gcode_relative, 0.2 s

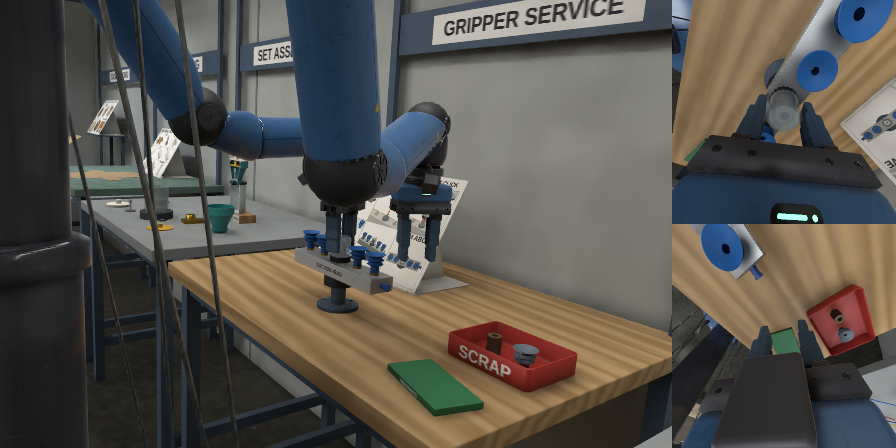R 492 -166 168, 0 0 -100, 69 -72 0, 39. L 577 45 136, 0 0 -100, 100 1 0, 48. Base. Camera -384 -557 387, 83 53 -18, 55 -84 5

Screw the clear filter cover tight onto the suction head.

T2 G91 G1 X0.0 Y0.0 Z0.0 A0.0 B0.0 C0.0 S29.8
